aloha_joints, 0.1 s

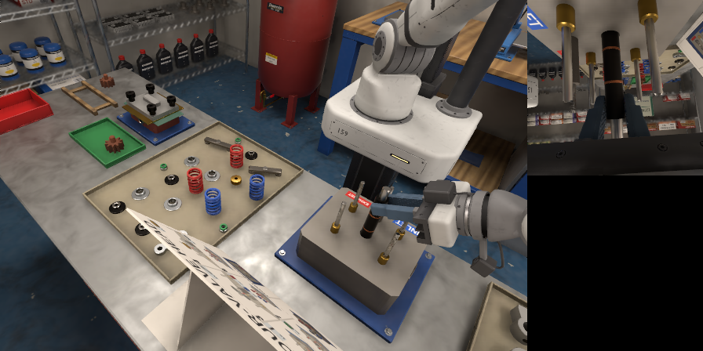R joints -44 40 112 -38 81 -20, 413 154 174, -1 -86 -51, 100 -1 0, 21. Torso joints 544. Base. Camera 841 207 570, -59 -44 -68, -64 77 6
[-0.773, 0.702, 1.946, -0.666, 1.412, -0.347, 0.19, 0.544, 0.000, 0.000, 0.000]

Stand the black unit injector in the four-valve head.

[-0.773, 0.736, 1.941, -0.670, 1.392, -0.330, 0.00, 0.544, 0.000, 0.000, 0.000]
